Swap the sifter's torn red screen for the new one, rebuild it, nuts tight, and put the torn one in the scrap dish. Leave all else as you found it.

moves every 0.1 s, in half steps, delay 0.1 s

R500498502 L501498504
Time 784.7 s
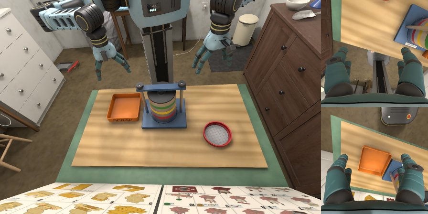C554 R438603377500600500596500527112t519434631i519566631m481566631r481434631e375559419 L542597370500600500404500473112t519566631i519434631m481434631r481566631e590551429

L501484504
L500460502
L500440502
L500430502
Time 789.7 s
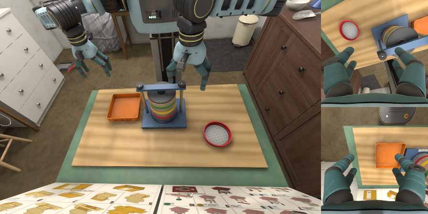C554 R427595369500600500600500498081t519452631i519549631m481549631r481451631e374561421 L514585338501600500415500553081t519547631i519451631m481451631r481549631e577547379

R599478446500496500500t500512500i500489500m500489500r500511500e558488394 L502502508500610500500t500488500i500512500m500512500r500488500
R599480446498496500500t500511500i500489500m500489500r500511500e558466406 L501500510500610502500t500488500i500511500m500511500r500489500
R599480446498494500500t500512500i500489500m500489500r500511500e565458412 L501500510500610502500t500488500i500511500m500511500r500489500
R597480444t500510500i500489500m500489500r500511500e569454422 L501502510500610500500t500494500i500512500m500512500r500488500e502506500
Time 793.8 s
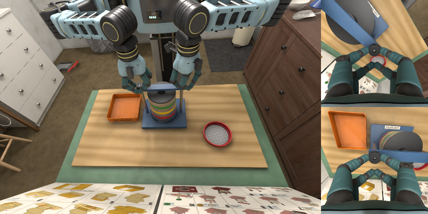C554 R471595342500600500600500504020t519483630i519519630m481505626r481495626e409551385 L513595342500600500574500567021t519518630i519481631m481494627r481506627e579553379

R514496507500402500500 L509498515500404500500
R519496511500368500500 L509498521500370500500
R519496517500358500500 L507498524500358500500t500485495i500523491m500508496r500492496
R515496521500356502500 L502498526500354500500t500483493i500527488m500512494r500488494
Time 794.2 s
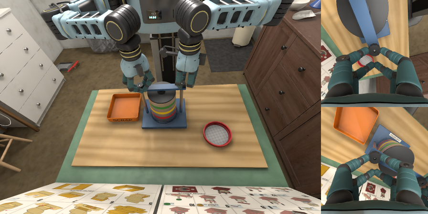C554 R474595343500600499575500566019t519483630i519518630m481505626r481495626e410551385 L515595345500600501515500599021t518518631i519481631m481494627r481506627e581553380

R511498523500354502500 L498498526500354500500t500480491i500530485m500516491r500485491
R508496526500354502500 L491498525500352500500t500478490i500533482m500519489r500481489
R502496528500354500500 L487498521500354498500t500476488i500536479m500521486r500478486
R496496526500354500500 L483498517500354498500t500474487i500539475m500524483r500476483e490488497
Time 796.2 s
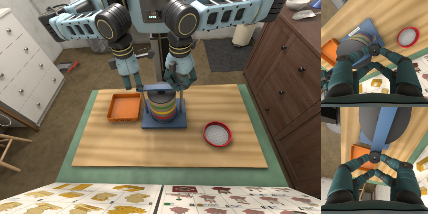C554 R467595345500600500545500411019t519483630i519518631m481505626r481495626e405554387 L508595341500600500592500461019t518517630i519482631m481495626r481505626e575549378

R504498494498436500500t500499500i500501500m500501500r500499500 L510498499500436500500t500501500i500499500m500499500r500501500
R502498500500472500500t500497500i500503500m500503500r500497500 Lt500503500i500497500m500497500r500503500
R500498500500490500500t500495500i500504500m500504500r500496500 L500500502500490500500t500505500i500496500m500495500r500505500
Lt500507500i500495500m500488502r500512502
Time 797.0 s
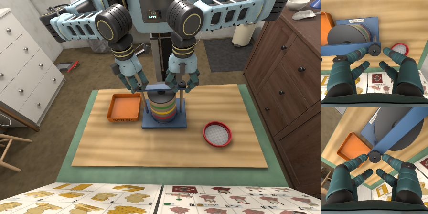C554 R468595344500600500568500426030t519477630i519524631m481515629r481485628e406554386 L510595341500600500599500487034t519525630i519475631m481478630r481521630e576549378

R493500516500596500500 L486498507500596500500t500499501m500497501r500503501
R493500522500630498500m500505501r500495501 L481498513500630500500
R495498524500642498500r500497501 L483498517498642500500
R502498526500646500500m500502500 L485500521498646500500
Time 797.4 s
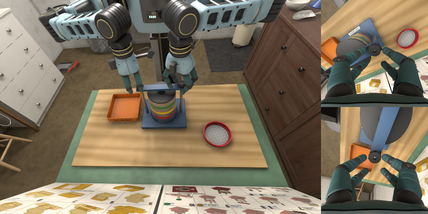C554 R467595346500600500507500400033t518476631i519524631m481523631r481477631e403554388 L507594342500600500569500428033t519525631i519476631m481476631r481524631e574549378

R505498524500646500500 L491500523500646500500
R513498523500646500500r500499500e500494500 L495500524500646500500e496504498
R515500519500646500500e502494498 L501500524500646500500e504498502
R519498517500646500500e508492496 L505498524500646500500e510502503
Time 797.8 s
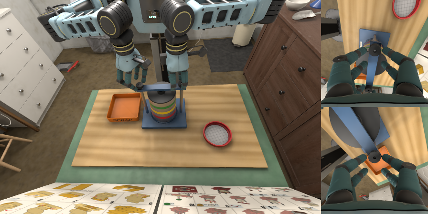C554 R468595350500600500426500432033t518476631i519524631m481524631r481476631e403554388 L506595346500600500487500401033t519524631i519476631m481476631r481524631e575550378

R521498513500646500500 L511498523500646500500
R522498507500646500500 L515498521500646500500
R524500503500646498500 L519500517500646500500
R524500497500646498500 L521500513500646500500
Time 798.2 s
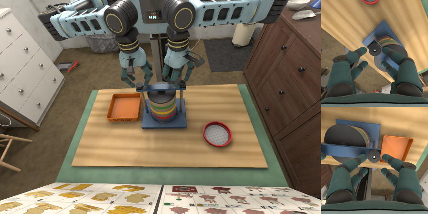C554 R472595351500600500401500515033t518476631i519524631m481524631r481476631e405553387 L508594349500600500415500448033t519524631i519476631m481476631r481524631e578551379

R522500493500646500500 L522500507500646500500
R517498487500646500500 L522498503500646500500
R513498485500646500500 L522498497500646500500
R509500481500646500500 L520500493500646500500
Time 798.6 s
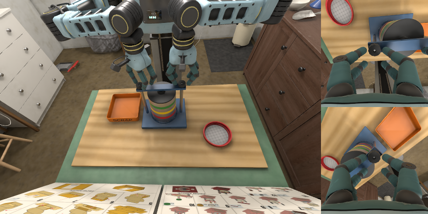C554 R475595349500600500450500586033t518476631i519524631m481524631r481475631e409552385 L512594350500600500406500534033t519524631i519476631m481476631r481524631e581552380

R505500480500646500500 L517500489500646500500
R501500480500646500500 L515500485500646500500
R495498480500646500500 L511498481500646500500
R489498483500646500500e502488500 L505498480500646500500
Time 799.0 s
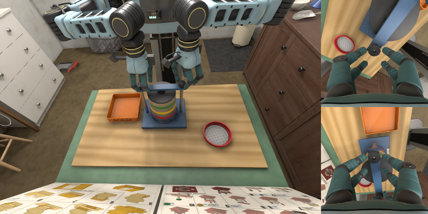C554 R476595345500600500536500593033t518476631i519524631m481524631r481475631e411552384 L515595347500600500467500595033t519524631i519475631m481476631r481524631e582553380

R485498485500646500500e500490500 L501498480500646500500
R481498489500646500500 L495500480500646498500
R482500493500638500500t500505500i500494500m500495500r500506500 L491500483500638500500t500494500i500506500m500506500r500494500
R484500497500604500500i500490500m500490500r500510500 L491500489500604500500i500510500m500510500r500490500
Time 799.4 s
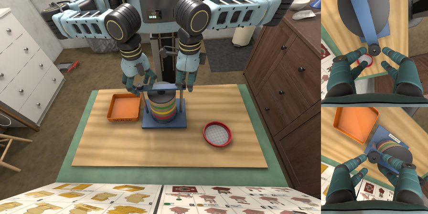C554 R473595343500600500595500532031t518477631i519523631m481524631r481476631e410551385 L514595343500600500552499585031t519523631i519476631m481477631r481523631e580553379

R490500501500564500500t500505500i500495500r500505500 L494500494500564500500t500494500i500505500m500505500r500495500
Rt500505500m500496500r500505500 L498498500498528500500t500494500i500505500m500505500r500495500
Rt500501499i500498499r500501499 Lt500495498i500506498m500505498r500496498
R500498502500502500500t500507497i500488496m500492497r500511496 Lt500490496i500517494m500514495r500486495
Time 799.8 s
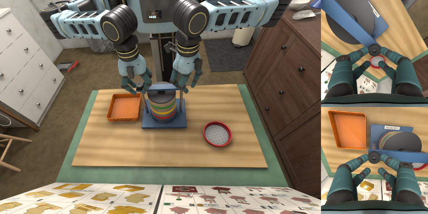C554 R471595342500600500600500504023t518481632i519519631m481516631r481483631e409551385 L513595342500600500574500567021t519518632i519481632m481484631r481516631e579553379

Rt500513494i500478491m500482492r500519491 L500500502500500500500t500484493i500526488m500522490r500479490
Rt500517493i500473488m500477489r500524489 Lt500483493i500527487m500520490r500480490
Rr500517492 Lt500482492i500528486m500515492r500485492
R500498502t501517494m500487493 Li500528487r500486493
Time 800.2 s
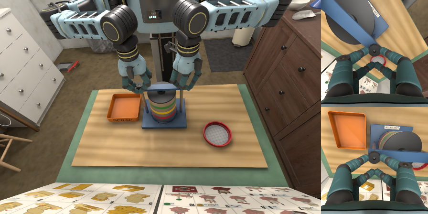C554 R471595342500600500600500504019t518482630i519517631m481506627r481495627e409551385 L513595342500600500574500567019t519517631i519482631m481495627r481506627e579553379

R504498504500474500500 L502498506500474500500m500513493
R510498505500426500500 L507498512500426500500t500482493i500527487
R517498509500384500500 L509498519500384500500
R519498515498362500500 L509498523500362500500
